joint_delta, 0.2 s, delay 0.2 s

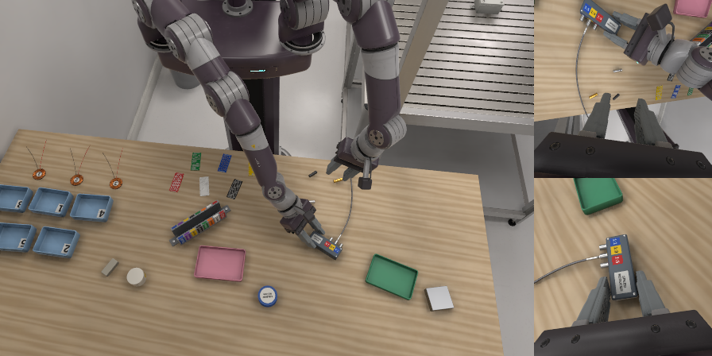R joints -40 93 9 43 -65 -13 -129, 519 250 27, 36 56 -75, 84 -54 0, 40. L joints 26 28 34 85 21 46 126, 409 296 230, -8 -32 -94, -19 -92 33, 37. Torso joints 899. Camera 928 154 1130, -48 -4 -88, -5 100 -2

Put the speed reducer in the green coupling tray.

R500508488503490501510514 L500501500500500500500500
